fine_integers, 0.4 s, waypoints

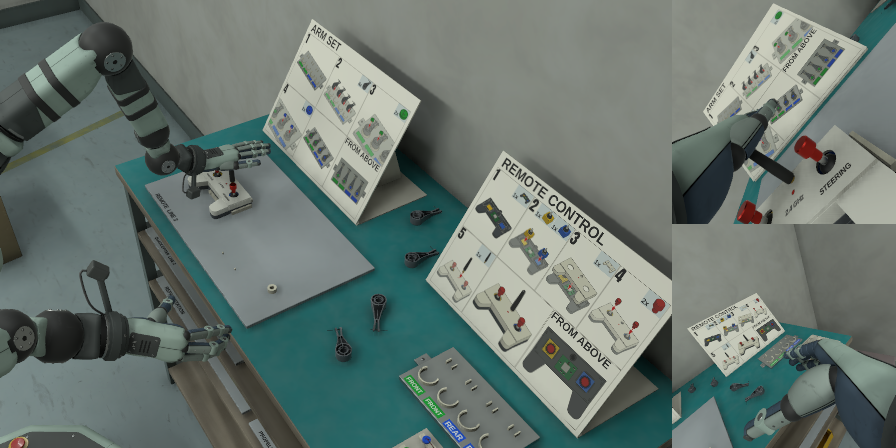R 509 -131 264, 41 82 -40, 86 -50 -13, 81, tips 13 -10 103, 18 89 104, 3 90 105, -11 90 102. L 494 481 41, 39 25 -89, -75 -47 -46, 25, tips 46 -87 62, 22 -121 81, 4 -129 86, -15 -121 82. Base. Camera 715 -875 1099, -1 75 -66, 100 1 0
50879,-13093,26375,-19518,-10151,-11692,8060,1251,-1033,10330,1776,8897,10428,330,8962,10529,-1056,8989,10218,49447,48068,4099,-23577,13101,-3110,2480,4644,-8742,6228,2215,-12077,8148,379,-12888,8578,-1520,-12128,8241,0,0,0

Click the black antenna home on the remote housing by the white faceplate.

51008,-13003,26336,-19547,-10166,-11671,8060,1251,-1033,10330,1776,8897,10428,329,8961,10529,-1056,8988,10219,49318,48199,2413,-23668,13126,-3074,2514,4633,-8745,6231,2210,-12032,8208,368,-12863,8551,-1530,-12140,8228,-5,2,-1
